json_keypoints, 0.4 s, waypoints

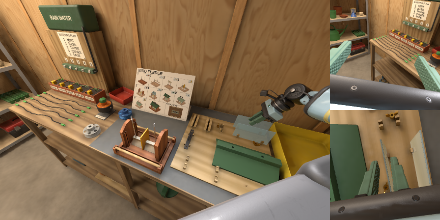R 434 -589 144, 31 36 -88, 76 -64 1, 21. L 285 556 436, 98 19 -9, 17 -97 -17, 110. Base. Head -16 38. Camera 99 -24 592, 76 -22 -62, -28 -96 0
{"right": {"points": [396.5, -631.7, 249.4, 418.5, -575.7, 143.7, 449.5, -601.8, 144.0]}, "left": {"points": [167.5, 533.8, 446.3, 296.0, 493.1, 425.0, 273.8, 619.4, 446.5]}, "base": [0.0, 0.0, 0.000], "head": [-0.286, 0.664]}

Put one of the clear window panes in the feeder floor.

{"right": {"points": [406.1, -618.4, 206.8, 428.4, -562.4, 101.1, 459.2, -588.8, 101.4]}, "left": {"points": [167.5, 533.8, 446.4, 296.0, 493.0, 425.1, 273.9, 619.3, 446.6]}, "base": [0.1, 0.1, 0.000]}
